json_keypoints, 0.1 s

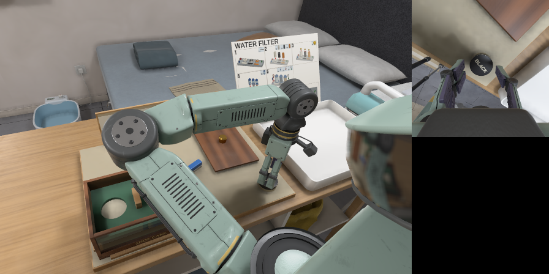R 466 -266 916, 0 1 -100, 42 -91 -1, 64. Base. Camera 201 199 1458, 59 -48 -65, -59 -81 6
{"arm": {"points": [466.2, -266.5, 1036.3, 448.7, -227.3, 916.6, 483.8, -304.0, 916.1]}, "base": [0.0, 0.0, 0.000]}

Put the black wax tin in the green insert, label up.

{"arm": {"points": [466.5, -267.8, 1029.3, 449.2, -229.5, 909.3, 484.2, -306.2, 909.4]}, "base": [-0.1, 0.1, 0.000]}
